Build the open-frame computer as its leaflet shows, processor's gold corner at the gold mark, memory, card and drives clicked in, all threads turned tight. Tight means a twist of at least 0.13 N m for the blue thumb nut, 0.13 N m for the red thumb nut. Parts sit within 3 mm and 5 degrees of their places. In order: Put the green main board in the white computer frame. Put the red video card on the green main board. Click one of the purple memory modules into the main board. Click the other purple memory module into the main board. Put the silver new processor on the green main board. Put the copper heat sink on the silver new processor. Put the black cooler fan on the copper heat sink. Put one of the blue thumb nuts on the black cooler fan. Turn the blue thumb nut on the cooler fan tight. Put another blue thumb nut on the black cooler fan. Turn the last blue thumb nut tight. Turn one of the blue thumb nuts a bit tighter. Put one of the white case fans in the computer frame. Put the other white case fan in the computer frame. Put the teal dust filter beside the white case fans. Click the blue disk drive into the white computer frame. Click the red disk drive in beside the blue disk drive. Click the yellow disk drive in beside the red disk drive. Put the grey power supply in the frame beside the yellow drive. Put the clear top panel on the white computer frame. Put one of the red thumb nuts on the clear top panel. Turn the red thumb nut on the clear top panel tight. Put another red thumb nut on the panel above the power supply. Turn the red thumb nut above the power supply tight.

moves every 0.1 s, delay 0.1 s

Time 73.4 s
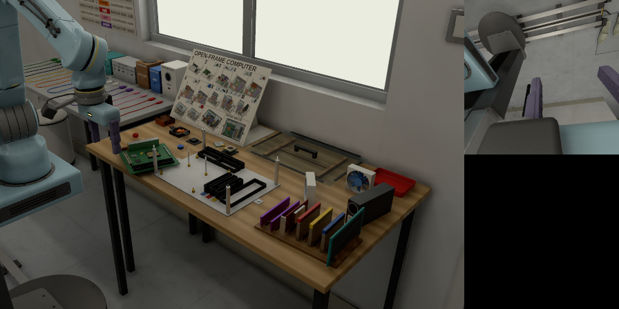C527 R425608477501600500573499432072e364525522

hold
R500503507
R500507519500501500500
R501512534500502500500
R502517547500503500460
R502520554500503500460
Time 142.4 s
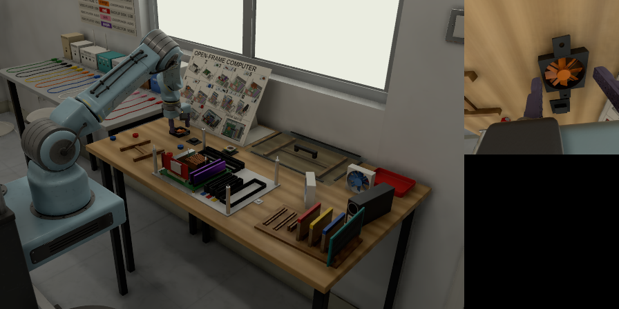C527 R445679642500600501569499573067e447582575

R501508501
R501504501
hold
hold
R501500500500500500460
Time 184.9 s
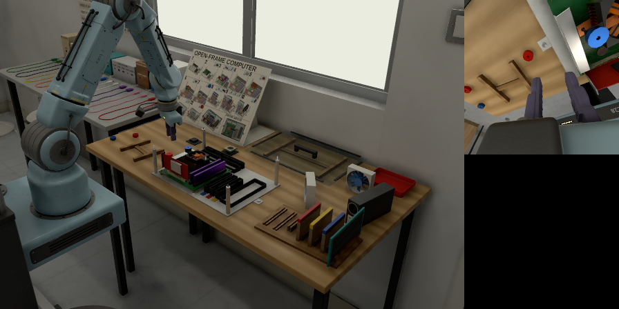C527 R443659596501600500551500414031e424542553

R450507533500478500500e484508523
R448507533500477500500
R449507533500478500500
R448507534501478500500
R449507533500480500500
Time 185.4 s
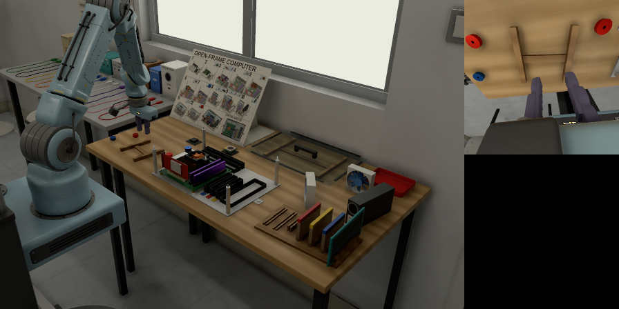C527 R414663615500600500582500443031e414547567

R449507532500481500500
R449508533500483500500
R453510531500486500500
R466515522500491501500
R481518512501496501500
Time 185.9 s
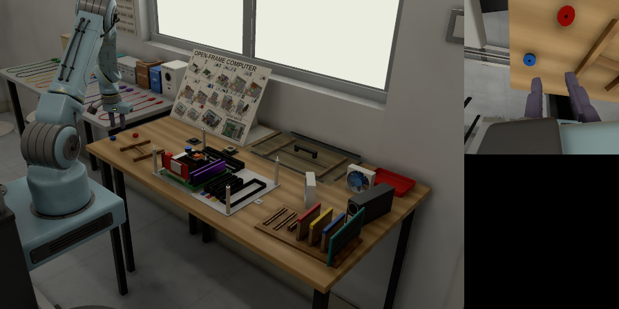C527 R388668632500600500596500471031e402557580

R493515505501499500500
R498509502
R500504500
hold
hold
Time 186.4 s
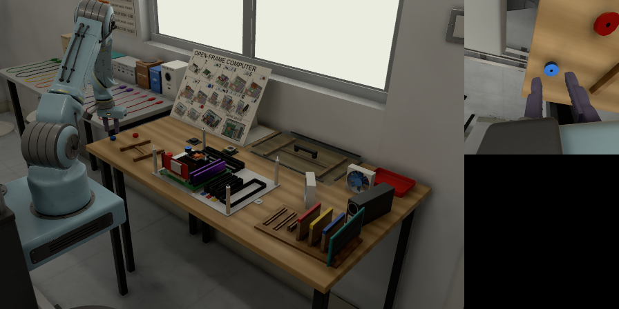C527 R385674634500600501596500473031e400560583

hold
R501506500
R501512500
R500514500
R500512499
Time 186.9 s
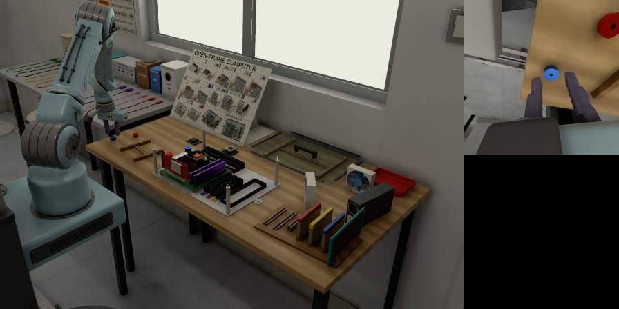C527 R385678634500600501596500473031e400563585

R501509499
R502507499
R502504500
hold
hold
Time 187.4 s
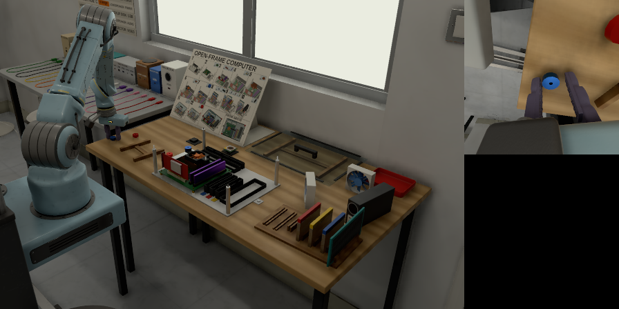C527 R385681634500600501596500473031e400564586

R500500500500500500469
hold
hold
hold
hold
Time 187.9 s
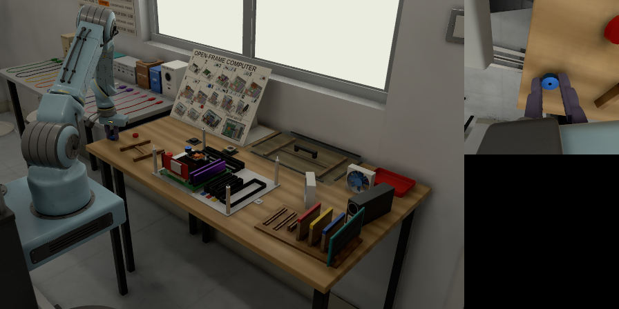C527 R385681634500600501596500473022e400564586

hold
hold
hold
R503489497
R509478493500499500500
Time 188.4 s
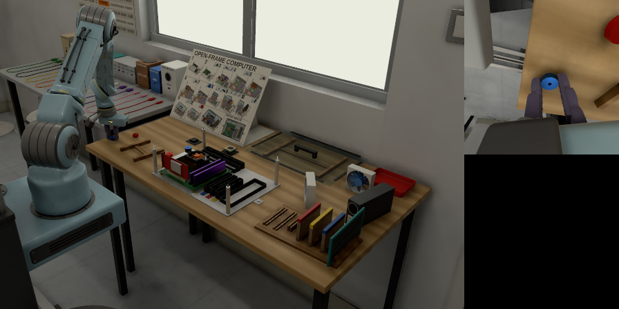C527 R386679633500600501596500473021e400563585

R524475482500496500500e521478478
R538478472500494500500e530476473
R546483466500492500500e532478470
R548488464500491500500
R549491463499490500500
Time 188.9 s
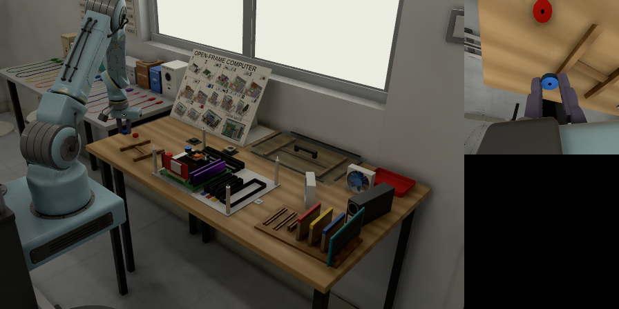C527 R406669618500600501599500484021e415551571

R550490462499488500500
R549491463500488500500
R550491463500487500500
R549491463500487500500
R549491463499487500500
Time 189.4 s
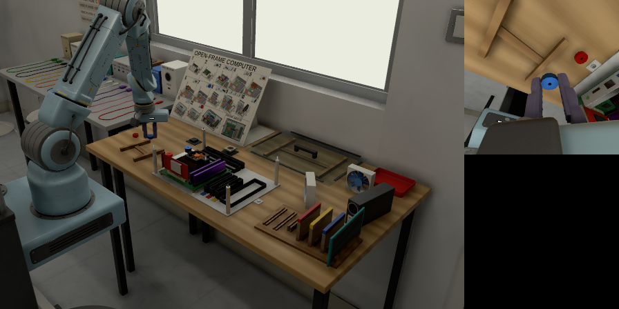C527 R433663598500600501600500508021e431545552

R549491463499488500500
R549491464500488500500
R550490463500488500500e524497458
R549490463500489500500e521499459
R549492463500490500500e518501461
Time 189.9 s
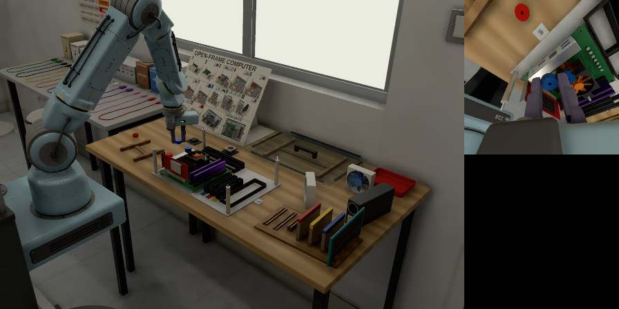C527 R460658578500600500596500529021e444543530

R547494465500492500500e516503464
R538500472500494500500e515506475
R526506481500496499500e513507486
R514509490e509506495
R505507497
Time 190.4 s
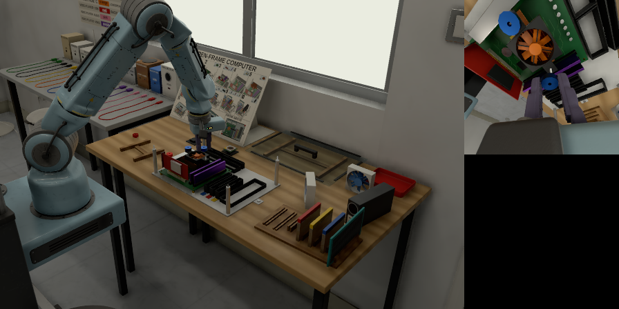C527 R478659564501600501592499539021e452545518

R500504500500500500500
hold
R500500500
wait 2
R500502500500499500500
R500505500500498500500
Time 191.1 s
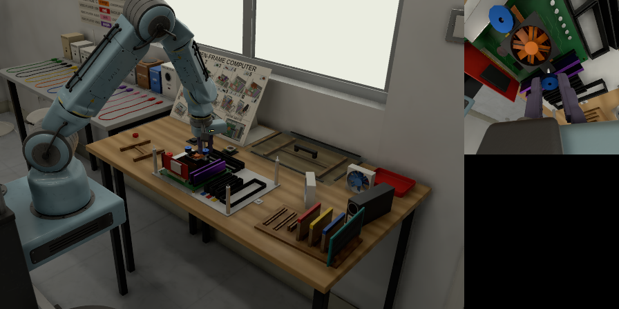C527 R478660564501600501592499539021e453546518

R500506499500497500500
R501505498500495500500
R501504498500491500500
R501503499500488500500
R500502499500485500500
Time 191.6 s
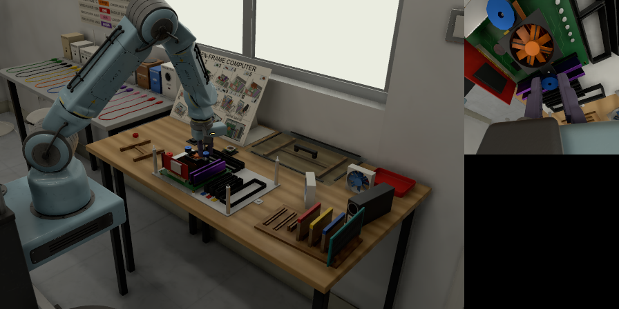C527 R478662564500600501587499549021e454548518

R500502499500484500500
R500501500500484500500
R501501500500484500500
R502501499500484500500
R502502499500484500500
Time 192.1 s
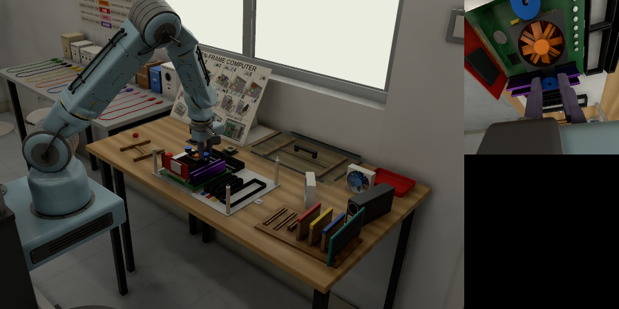C527 R478663563501600501569499573021e457549516

R501503499500484500500
R501503500500488500500
hold
hold
R500502501500503500505
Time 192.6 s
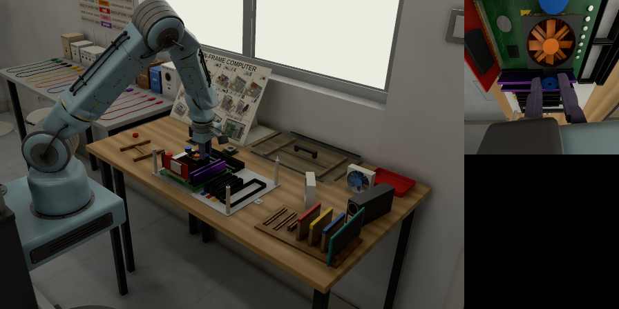C527 R479664563500600500554499584021e458550515

R499502502500523500500
R498502503500544500500
R498502504500556500500
R498502505501559500500
R499502505500560500500
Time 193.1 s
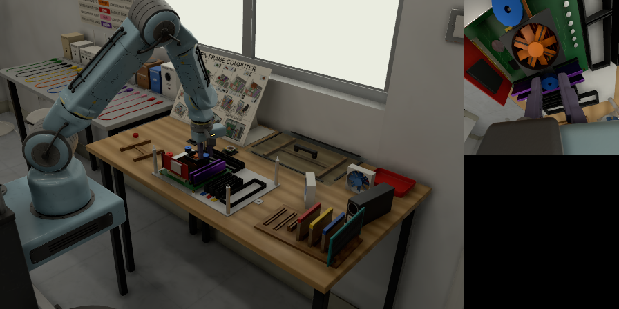C527 R478664564500600501594500535022e453548522

R500502505500559500500
R501502505500560500500
R502502505500561501500e492499518
R503502504500560501500e492499517
R504502503500560500500e491500518
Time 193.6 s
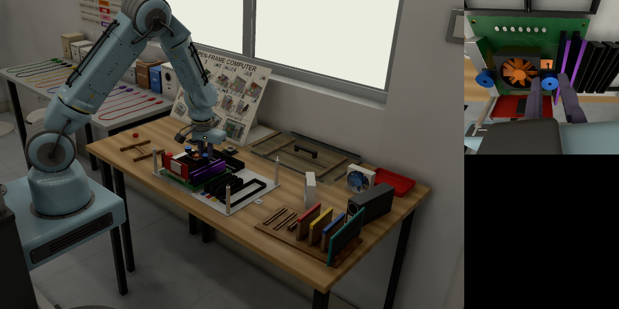C527 R478664567501600501574500432022e447546532

R504502502500560500500
R505502501500561501500
R505502500500561501500
R504502499500560500500
R504502498500559500500
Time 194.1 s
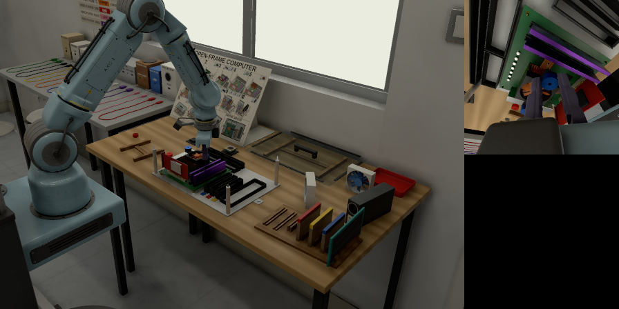C527 R481664568501600500472500404022e442546542

R503502497501559500500
R503502497501554500500
R502502497500545500500
R501501498500532500500
R500501499500518500510
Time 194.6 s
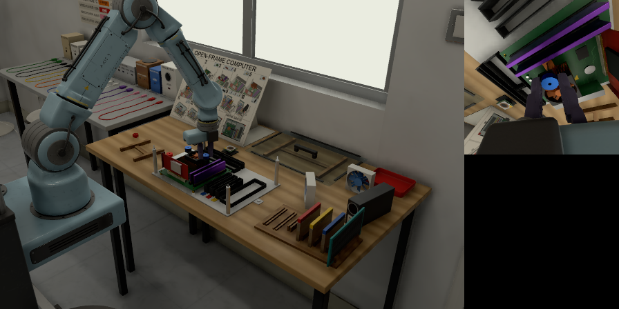C527 R483664566501600500406501465022e437547549

R500501502500490500506
R499501505500460500500
R498500506500445500500e513498482
R496500505500442500500
R495500503500441500500
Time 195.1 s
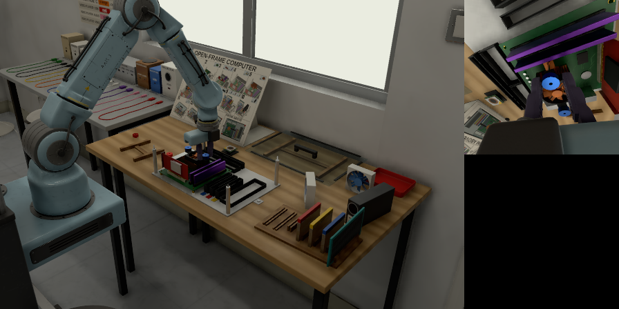C527 R482664568501600500436501423028e441546543

R494499502500442500500
R494499501500442500500
R493500499500442500500
R494500498500442500500
R495500496500442500500
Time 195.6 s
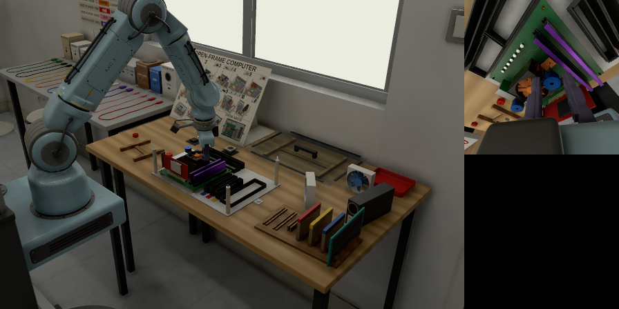C527 R479664568501600501539500408028e446546534

R495500495500442500500
R496500495500442500500
R498500494500442500500
R499500493500441500500e513504477
R501500493500442500500e513506477
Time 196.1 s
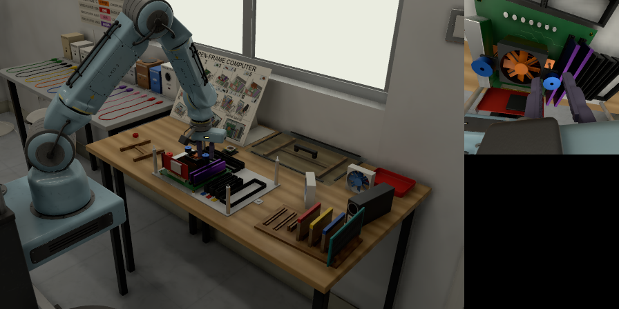C527 R477664565500600501600500494028e452547524

R502500494500445500500e512506479
R503500495500450500500e510506482
R503500496500457500500e509506484
R503500499500468500500
R503499500500481500490
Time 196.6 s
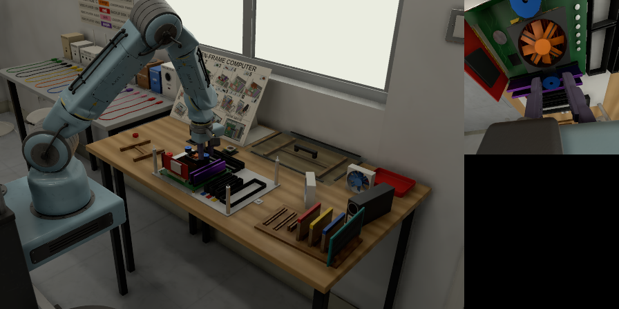C527 R478664563500600500565500576028e458550515

R501500502500508500500
R498500503500537500500
R498500505500553500500
R498500505500557500500
R499500505500558500494
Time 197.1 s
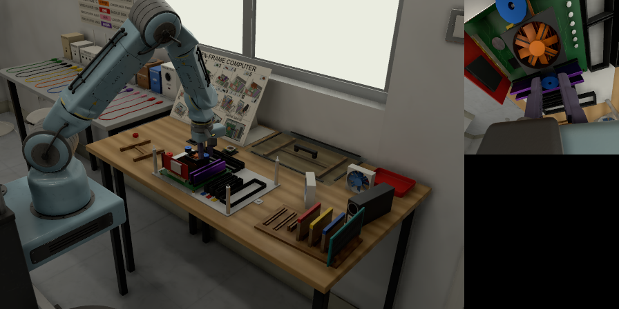C527 R478664564500600501592500540022e454548521

R500500505500558500500
R501500505500558500500
R502500505500558500500
R503500504500558500500
R504500503500558500500
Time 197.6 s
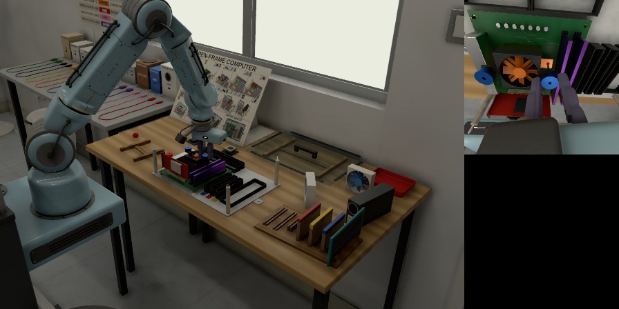C527 R478664567500600501577500436022e447546531

R505500502500558500500e492500517
R505500501500558500500e493500516
R505500500500559500500e492501516
R505500499500558500500
R505500498500558501500
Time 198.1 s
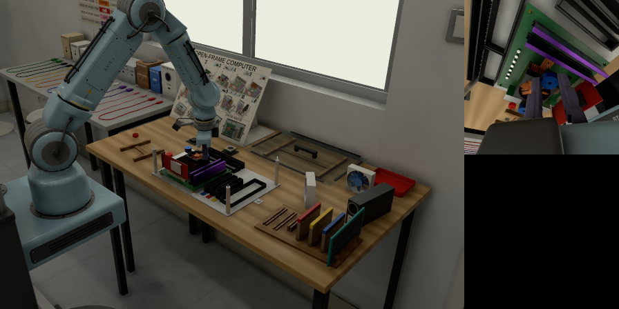C527 R481664568501600501478501403022e442546540

R504500497500558501500
R503500496500553500500
R502500496500546500500
R501500497500535500500
R501500498500524500500
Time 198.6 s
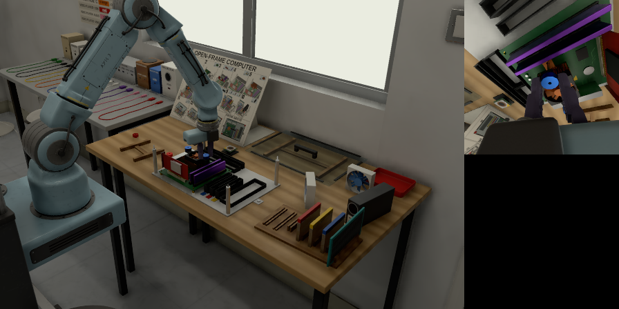C527 R483664566501600500407501463022e438546548

R500500499500513500500
hold
hold
R500500503500475500510
R500500506500451500506
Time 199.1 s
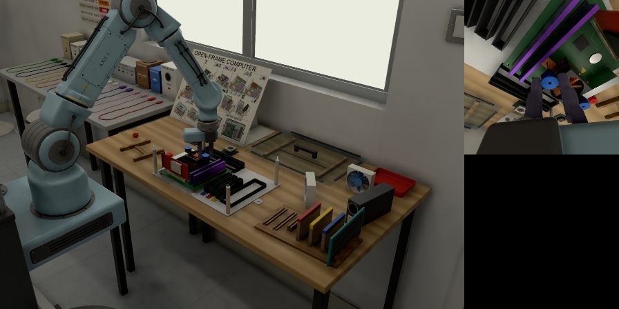C527 R483664566501600500403501475022e438546548

R498500506500442500500
R496500504500441500500
R494500503500442500500e510498482
R494500502500441499500e510498481
R494500500500442499500
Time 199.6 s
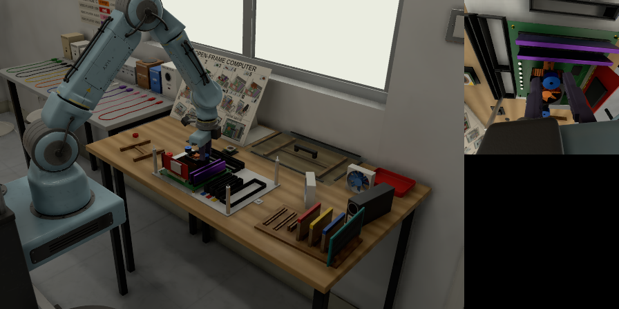C527 R481664568501600501477501403028e443546539

R493500499500442500500
R494500498499442500500
R494500496499441500500
R495500495500442500500
R497500494500443500500
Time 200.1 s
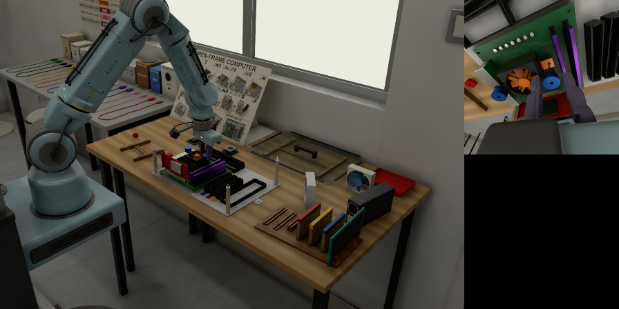C527 R478664567501600500577500436028e448546530

R498500494500442500500
R499500494500442500500
R501500494500443500500e514507477
R502501494500445500500
R503500495500451500500
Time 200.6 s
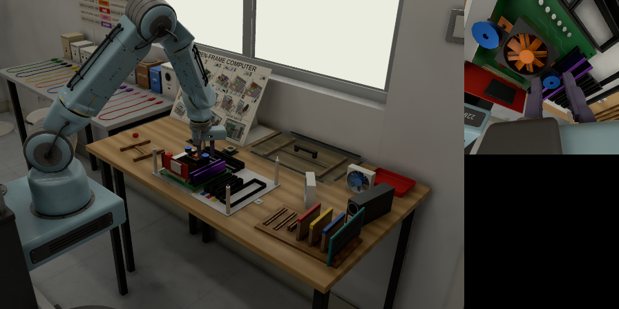C527 R477664564500600501593499538028e455548519

R503500496500457500500
R504500498500469500500
R503500500500483500490
R500500503500510500500
R498500503500537500500
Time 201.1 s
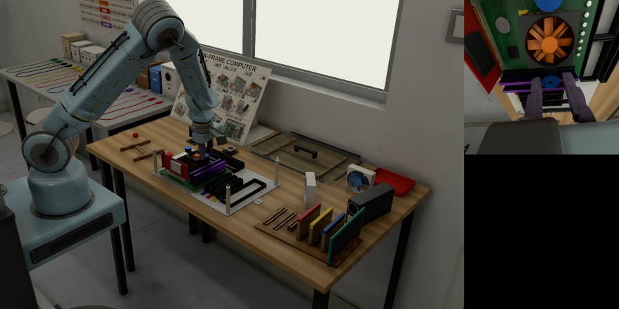C527 R479664563500600501558499581023e457550515

R498500504500552500500
R498500505500556500500
R499500505500557500494
R500500506500557500500
R501500506500559500500
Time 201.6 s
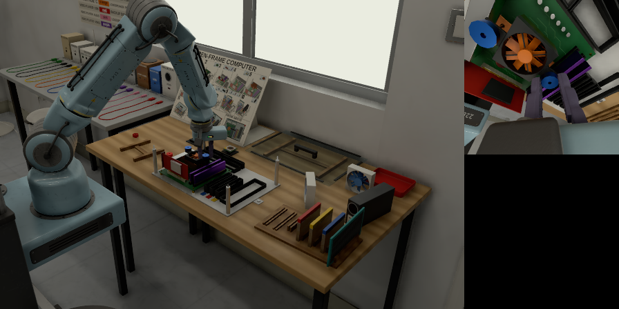C527 R478664565500600501600500497022e451547525

R503500505500558500500
R504500504500559500500e492498516
R505500504500559500500
R505500503500558500500
R506500502500558500500
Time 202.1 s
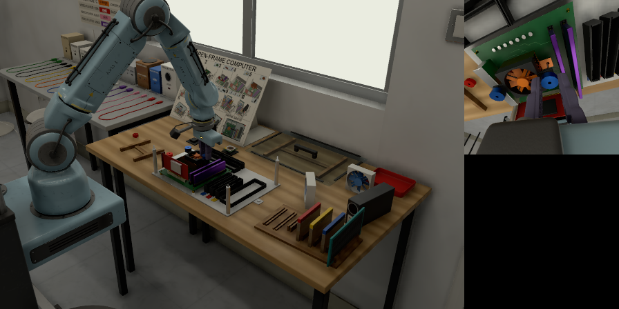C527 R479664568500600500542500409022e446546535

R506500500500558500500
R506500499500558500500
R506500498500558500500
R505500497500558500500
R504500496500553500500
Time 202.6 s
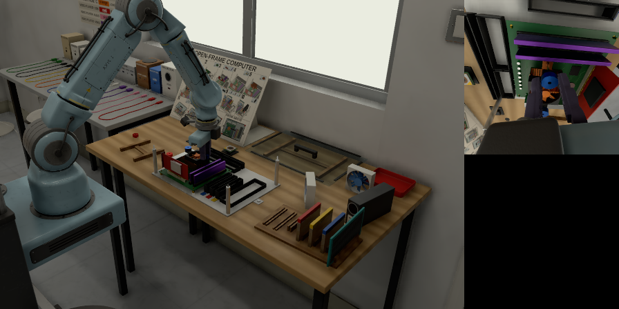C527 R482664567500600500438501421022e440546544

R503500496500546500500
R502500497500535500500
R501500498500523500510
R501500500500497500506e502500497
R500500503500465500500e508499488
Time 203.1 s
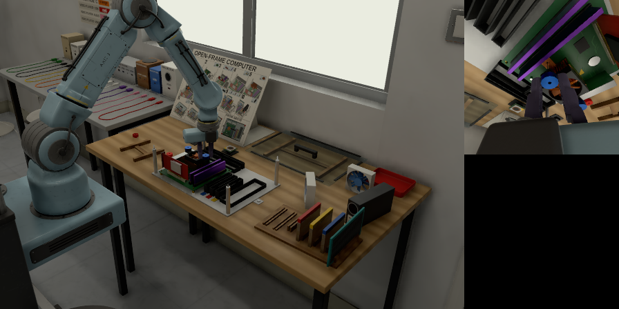C527 R483664566501600500403501475024e438547548

R498500505500447500500
R496500505500442499500
R495500504500442499500
R494500502499441500500
R494500501499441500500e511500481
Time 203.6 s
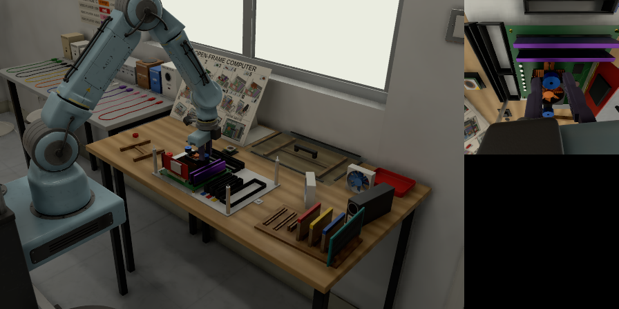C527 R482664568501600501468501405028e443546540

R494500500500441500500
R494500498500443500500
R494500497500443500500
R495500495500442500500
R496500494500441500500
